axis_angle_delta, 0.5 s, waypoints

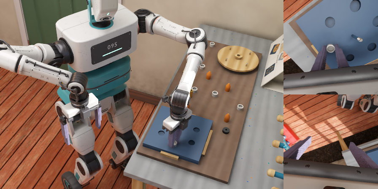R 350 -280 180, 0 0 -100, 0 100 0, 128. L 523 56 55, 0 0 -100, -14 99 0, 27. Base. Camera 1240 -733 1312, -56 47 -68, 61 79 4

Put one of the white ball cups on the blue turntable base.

right position: 0.0 0.0 0.0
left position: 0.0 0.0 0.2; rotation: -0.85 -0.53 -0.05 0.1; gripper: 4.0
base: 0.0 0.0 0.0
